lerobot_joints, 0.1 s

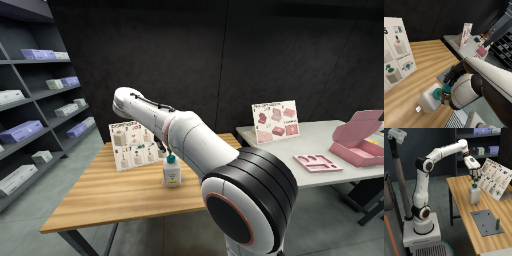R joints -35 8 83 -76 117 63, 549 180 987, 4 1 -100, 38 -92 0, 36, tips 21 38 176, 33 95 178, 8 95 178, -14 57 91, -31 56 82. Torso joints 280. Base. Camera 31 144 1374, 87 -13 -48, -14 -99 0
{"j1.pos": -35.5, "j2.pos": 8.2, "j3.pos": 82.8, "j4.pos": -75.9, "j5.pos": 116.9, "j6.pos": 63.1, "grip.pos": 26, "thumb_x.pos": 20.9, "thumb_y.pos": 38.2, "thumb_z.pos": 176.4, "index_x.pos": 33.4, "index_y.pos": 95.0, "index_z.pos": 177.9, "middle_x.pos": 8.5, "middle_y.pos": 95.2, "middle_z.pos": 177.5, "ring_x.pos": -14.0, "ring_y.pos": 57.3, "ring_z.pos": 91.5, "little_x.pos": -30.6, "little_y.pos": 56.2, "little_z.pos": 82.0, "t1.pos": 280.0, "forward.pos": 0.0, "left.pos": 0.0, "turn_left.pos": 0.0}

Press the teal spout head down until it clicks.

{"j1.pos": -36.1, "j2.pos": 9.7, "j3.pos": 79.0, "j4.pos": -80.3, "j5.pos": 122.4, "j6.pos": 58.1, "grip.pos": 26, "thumb_x.pos": 21.1, "thumb_y.pos": 38.4, "thumb_z.pos": 176.4, "index_x.pos": 33.3, "index_y.pos": 95.1, "index_z.pos": 177.9, "middle_x.pos": 8.4, "middle_y.pos": 94.6, "middle_z.pos": 177.4, "ring_x.pos": -14.0, "ring_y.pos": 56.9, "ring_z.pos": 93.0, "little_x.pos": -30.5, "little_y.pos": 55.9, "little_z.pos": 84.1, "t1.pos": 280.0, "forward.pos": 0.0, "left.pos": -0.1, "turn_left.pos": 0.0}
